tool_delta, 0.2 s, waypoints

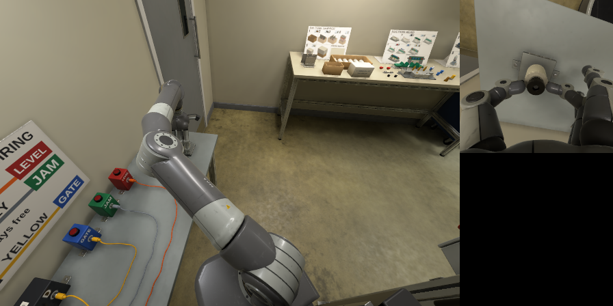R -246 669 720, 0 100 0, 6 0 -100, 36, tips 0 -32 158, 30 95 176, 0 28 160, -30 96 176. Base. Camera 750, 0 73 68, 100 0 0

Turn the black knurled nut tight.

R501500500500500447501t500500500i500518490m500501500r500519489 B500500500
